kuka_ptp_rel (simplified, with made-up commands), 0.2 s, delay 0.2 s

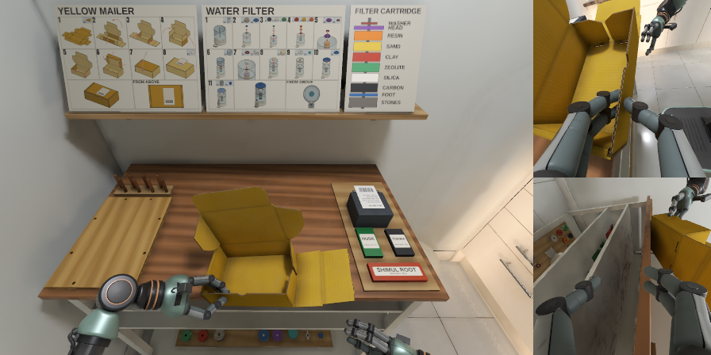R joints -24 28 79 121 -64 -120, 335 -232 818, 46 85 -25, 12 22 97, 59, tips 0 -39 145, 12 37 147, -12 37 147. L joints -13 19 113 73 -77 1, 390 115 935, 20 -83 -53, -96 -6 -26, 0, tips 0 10 144, 12 -6 147, -12 -4 146. Torso joints 793. Base. Head 0 41. Camera 135 0 1563, 75 0 -66, 0 -100 0

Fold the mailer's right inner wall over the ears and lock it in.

R: PTP_REL {A1 0.05, A2 -0.01, A3 -0.08, A4 -0.02, A5 -0.03, A6 0.01}
R: GRIP(59.7)
L: PTP_REL {A1 -0.42, A2 -5.72, A3 3.23, A4 -11.27, A5 -4.53, A6 0.59}
